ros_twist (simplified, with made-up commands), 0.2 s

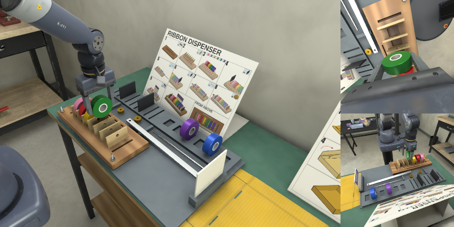R 438 98 132, 0 -1 -100, -100 0 0, 73. Base. Camera 121 -549 637, 55 56 -61, 72 -70 1

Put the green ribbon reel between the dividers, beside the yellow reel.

twist: {linear: {x: -0.025, y: 0.024, z: -0.108}, angular: {x: 0.00, y: 0.00, z: 0.00}}
gripper: {position: 0.064}
cmd_vel: {linear: {x: 0.000, y: 0.000}, angular: {z: 0.00}}
